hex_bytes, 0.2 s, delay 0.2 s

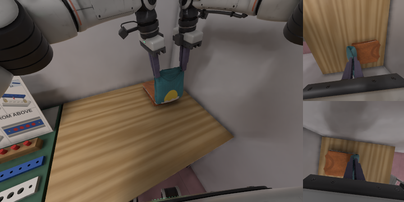R 161 252 483, 14 99 8, 41 1 -91, 6. L 24 253 421, 18 98 10, -42 -2 91, 6. Base. Head -7 46. Camera 1244, 0 72 70, 100 0 0

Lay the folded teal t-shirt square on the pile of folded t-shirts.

7E572B89F87A803811F518228D28997857FC818F47800800800800800
